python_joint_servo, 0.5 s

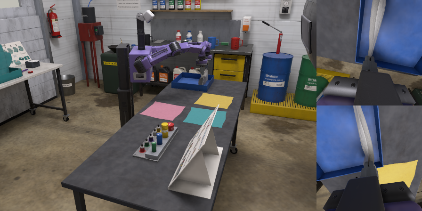R joints 118 -3 55 61 -25 -90 6, 580 22 145, 8 -3 -100, 94 -33 8, 2. L joints 96 29 91 64 -52 -112 -38, 640 191 145, 7 -2 -100, -94 33 -8, 2. Torso joints 673. Base. Camera 305 -2227 817, -5 91 -40, 100 5 -2
right.servo_j([2.066, -0.049, 0.956, 1.063, -0.430, -1.565, 0.110])
right.gripper.move(0.002)
left.servo_j([1.673, 0.511, 1.596, 1.120, -0.905, -1.959, -0.658])
left.gripper.move(0.002)
torso.move(0.673)
base.move(0.000, 0.000, 0.000)

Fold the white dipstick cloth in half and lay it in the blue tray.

right.servo_j([2.135, -0.048, 0.911, 1.346, -0.638, -1.322, 0.254])
right.gripper.move(0.000)
left.servo_j([1.591, 0.754, 1.606, 1.502, -1.099, -1.742, -0.628])
left.gripper.move(0.000)
torso.move(0.674)
